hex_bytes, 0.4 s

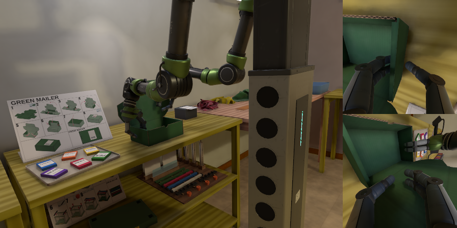R -71 220 1238, -60 64 -48, -50 -77 -40, 20, tips 0 -19 145, 12 18 147, -12 18 147. L -186 319 1069, 21 96 20, -70 29 -66, 23, tips 0 20 145, 12 -20 146, -12 -20 147. Base. Camera 373, -1 21 98, 100 7 0

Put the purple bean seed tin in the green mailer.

8017FC7FB800800800D7280080080080080080080080080090D96747865C80571285C80090E8028007028038006FB7FE800800800
